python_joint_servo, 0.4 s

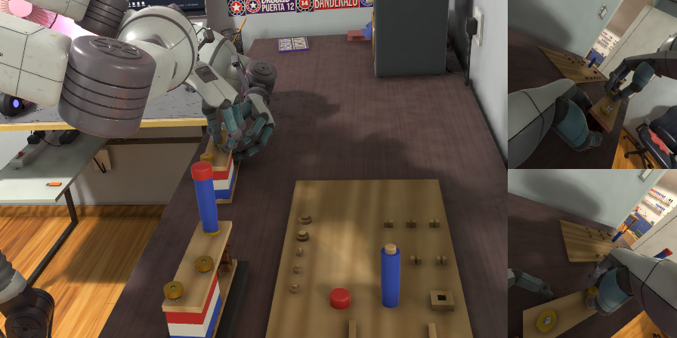R joints 78 11 -93 100 41 -114 136, 578 98 106, 0 1 -100, 63 -78 -1, 14, tips 19 40 153, 34 73 154, 9 77 154. L joints 54 45 -67 65 142 -74 -34, 581 199 44, -69 -61 -38, -67 74 1, 38, tips 21 -27 153, 29 -85 154, 6 -87 154. Torso joints 549. Base. Camera 666 -1069 634, -2 89 -46, 100 -2 -10
right.servo_j([1.358, 0.193, -1.625, 1.741, 0.719, -1.996, 2.378])
right.gripper.move(0.014)
right.move_thumb(0.019, 0.040, 0.153)
right.move_index(0.034, 0.073, 0.154)
right.move_middle(0.009, 0.077, 0.154)
left.servo_j([0.943, 0.782, -1.163, 1.139, 2.475, -1.292, -0.591])
left.gripper.move(0.038)
left.move_thumb(0.021, -0.027, 0.153)
left.move_index(0.029, -0.085, 0.154)
left.move_middle(0.006, -0.087, 0.154)
torso.move(0.549)
base.move(0.000, 0.000, 0.000)

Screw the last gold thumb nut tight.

right.servo_j([1.389, 0.170, -1.655, 1.705, 0.799, -2.011, 2.481])
right.gripper.move(0.000)
right.move_thumb(0.031, 0.060, 0.147)
right.move_index(0.032, 0.066, 0.151)
right.move_middle(0.008, 0.064, 0.149)
left.servo_j([0.943, 0.783, -1.163, 1.143, 2.474, -1.290, -0.592])
left.gripper.move(0.023)
left.move_thumb(0.022, -0.038, 0.152)
left.move_index(0.029, -0.079, 0.153)
left.move_middle(0.006, -0.083, 0.153)
